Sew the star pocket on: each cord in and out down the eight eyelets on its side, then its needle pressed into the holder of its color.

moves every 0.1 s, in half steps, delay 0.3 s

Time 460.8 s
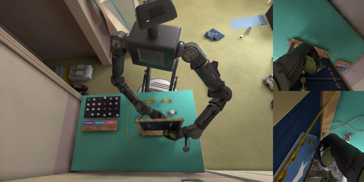C565 R515765306580473446526596491000t516536606i519550608m507545563r490543556l478542551e427762395 L504766293407523529483404524000t518464607i519442608m506457574r490460566l478461560e595734343

Lt500502499i500502499
Lt501498497i501503497m500500499r500500499l501500499
Lt501493495i502506495m500500497r500500497l501500497
Lt501490495i502508495
Lm500500497r500500497l501500497
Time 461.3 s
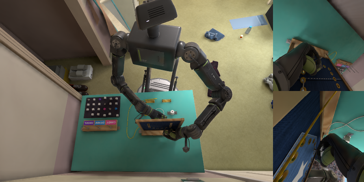C565 R515765306580473446526596491000t516536606i519550608m507545563r490543556l478542551e427762395 L504766293407524529483404524000t518464607i519447608m506457574r490460566l478461560e595734343

L499498502i500508496m500500497r500500497l501500497
Lm500500497
Li496508495m500500497r500500497l500500498
Lm500500497r500500497l500500498
hold
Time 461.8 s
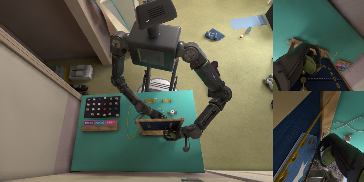C565 R515765305580473446526596491000t516536606i519550608m507545563r490543556l478542551e427762395 L504766293407524529483404524000t519463605i525448608m506457569r491460561l479461556e595734343

Lt501491496i496508494m500500497r499499498l500499498
Rt502508496i502492495
Rt501503499i501497499
Rt500499500i500501500 Lt503491495i502508495m500499498r500499499l500499499
Rt500497500i500503500
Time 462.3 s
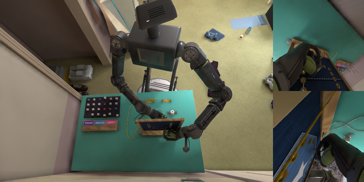C565 R515765306580473447526596491000t516536606i519550608m507545563r490543556l478542551e427762395 L504766293407524529483404524000t518463606i521448608m506457565r490459558l479460553e595734343

Rt500494501i499505500
Rt500492501i498512500m500499505r500498504l500498503 Lm500499500r500499499l500499499
Rt501497500i499509500m500498507l501497505
Rt501502499m500498507r500498507l500499503
Rm500500506l501499505
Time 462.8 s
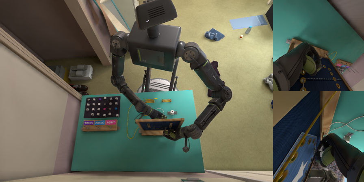C565 R515765306580473446526596491005t516530607i519556608m507544564r490542556l478542551e427762395 L504766293407523529483404524000t518463606i519448608m506455563r490458556l478459551e595734343

Rr500500504
R497498505m500501503r500500502l501499504
R487502511r500500502l500500502
R478504521r500500502 L498496499
R472502532l500500501e470500525 L492494487
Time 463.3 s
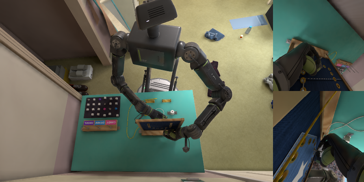C565 R515765306580473446526596491006t517532606i518562608m507543573r490541564l479539558e427762396 L504766293407523529483404524000t518463606i519448608m506455563r490458556l478458551e595734343

R473496542499498502500e465500532 L484492471
R469492547494494505500e459496530 L477488457
R463488545487490511500e448488524 L478484452
R457484540478482517500 L490466463491502506500
R451480534472476522500 L505444479482504512500
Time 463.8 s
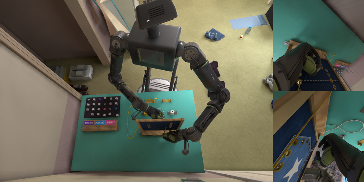C565 R509765313581474447525596491006t517532606i518562608m507543574r490541566l479539560e421762401 L502765289407524529483404524000t518463606i519448608m506455563r490458556l478458551e592735341

R451478531467472526500 L519422494476504517500
R449476530466470527500 L528410505472506522500
R447474529466468527500 L530406509468508524500
R447476526466468527500 L531404512468508524500
R448476522466470527500 L530404514468508524500
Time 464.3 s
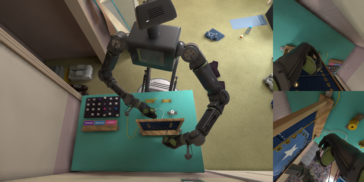C565 R496761325595483473508595469006t517532606i518562608m507543574r490541566l479539560e400752404 L503748281406517529496409540000t518463606i519448608m506455563r490458556l478458551e592732339

R449474520466470527500 L531406515468508524500
R449474520466468527500 L532406518470508525500e533486523
R450474518467468528500 L532406518470508525500
R454476516469470527500 L532406520468508524500
R458478514471472523500 L533408523468508524500
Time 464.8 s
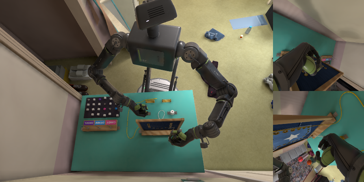C565 R483756331600503501498583444006t517532606i518562608m507543574r490541566l479539560e389742405 L511725284406506532517424563000t518463606i519448608m506455563r490458556l478458551e601729344

R467482511477478518500 L531408525468508524500
R478486507485486511500 L532410528467510526500
R488492503493492507500 L534412532466510527500
L533420536465510529500
L527446534466510527500
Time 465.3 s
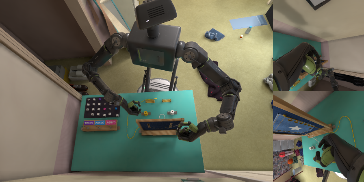C565 R472752336594527521498565424006t517532606i518562608m507543574r490541566l479539560e382733406 L520700289408496539536452580000t518463606i519448608m506455563r490458556l478458551e607727349

L520476531470508525500
L507504525478506517500
L498522516489504509500t502491497i502508494r500499500
L497516508495502504500
L498504503
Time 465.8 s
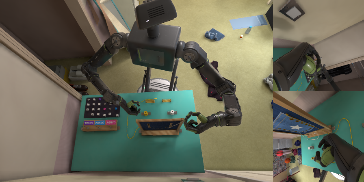C565 R471752336593530523499564423006t517532606i518562608m507543574r490541566l479539560e381732405 L528685298414487549550488586000t518463606i519448608m506455563r490458556l478458551e603735352

hold
L498498503
hold
hold
hold
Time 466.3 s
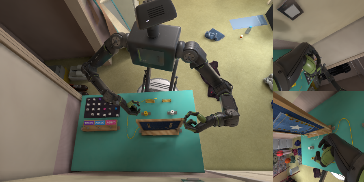C565 R471752336593530523499564423006t517532606i518562608m507543574r490541566l479539560e381732405 L528688299415487550551492585000t518462606i519448608m506455563r490457556l478458551e600739354

hold
hold
hold
hold
hold
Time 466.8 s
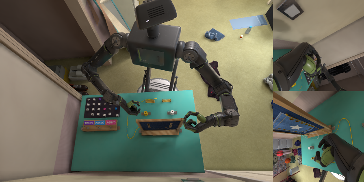C565 R471752336593530523499564423006t517532606i518562608m507543574r490541566l479539560e381732405 L527688299415487550552492585000t518462606i519448608m506455563r490457556l478458551e600739354

hold
hold
L498502503495500504500
L497508505490500507500
L497510505489500509500
L498506506490500507500
